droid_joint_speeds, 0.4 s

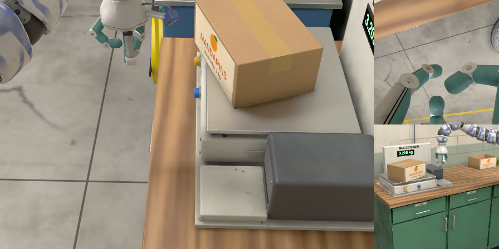R joints 39 14 35 15 -127 39 22, 247 -881 1099, 3 -3 -100, 4 100 -3, 10, tips 0 0 147, 17 10 109, -16 10 108. Torso joints 796. Camera -450 -363 1755, 51 -50 -70, -69 -72 1

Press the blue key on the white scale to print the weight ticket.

[0.14, -0.12, -0.07, -0.04, 0.65, -0.37, 0.77, 0.93, 0.000, 0.000, 0.000, 0.000, 0.000, 0.000, 0.000, 0.000, 0.000, -0.001]
